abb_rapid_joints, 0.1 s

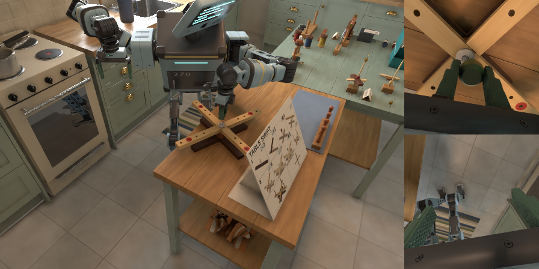R joints 26 127 31 116 132 -91 39, 386 -332 1067, 0 0 -100, 0 -100 0, 110. L joints 131 35 -85 109 -81 97 136, 478 136 918, 0 0 -100, -88 47 0, 33. Torso joints 308. Base. Camera 1442 -34 1661, -74 6 -67, 5 100 3
T_ROB_R: MoveAbsJ [26.4,127.4,31.0,115.6,132.3,-90.6,38.7], vmax, fine, tool0;
T_ROB_R: g_MoveTo 110.0;
T_ROB_L: MoveAbsJ [131.1,35.3,-84.5,108.5,-80.9,97.4,136.1], vmax, fine, tool0;
T_ROB_L: g_MoveTo 32.9;
Set_torso [307.8];
Set_base [0.0,0.0,0.0];

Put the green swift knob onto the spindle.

T_ROB_R: MoveAbsJ [26.4,127.3,31.0,115.7,132.3,-90.6,38.8], vmax, fine, tool0;
T_ROB_L: MoveAbsJ [130.2,34.9,-85.1,106.7,-82.4,96.8,134.6], vmax, fine, tool0;
T_ROB_L: g_MoveTo 29.2;
Set_base [-0.2,0.1,0.0];
